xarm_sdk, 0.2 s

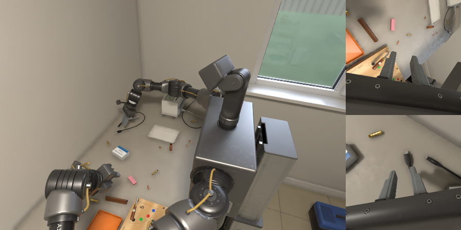R 679 -346 79, 31 36 -88, 69 -72 -4, 28. L 431 175 273, -7 -64 -77, -57 -61 56, 30. Base. Camera 99 553 939, 20 -77 -61, -96 -28 3
right.set_servo_cartesian([678.7, -345.7, 79.2, -177.2, -28.2, 42.7])
right.set_gripper_position(215)
left.set_servo_cartesian([430.6, 174.7, 273.5, 144.0, -18.8, -30.1])
left.set_gripper_position(233)
base.move(0.0, 0.0, 0.0)

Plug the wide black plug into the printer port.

right.set_servo_cartesian([690.5, -347.5, 71.4, -179.8, -26.9, 45.1])
left.set_servo_cartesian([429.9, 174.6, 273.8, 144.0, -18.9, -30.1])
